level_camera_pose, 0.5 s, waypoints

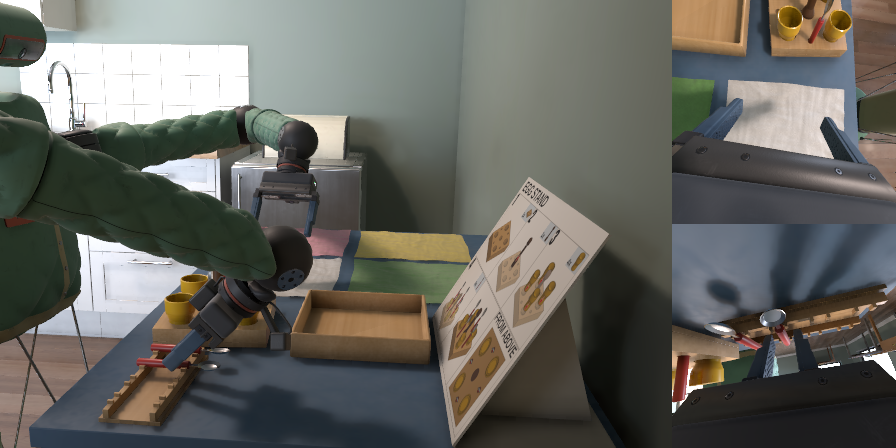R -216 380 841, -70 71 7, -10 0 -100, 27. L -110 300 1293, -14 82 -56, -97 0 25, 109. Base. Camera 419, 0 22 98, 100 -2 0
R446595460430571507490500400027 L472575573486582444403500525109 B500500500

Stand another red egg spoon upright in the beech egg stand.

R443598461430571508489500401027
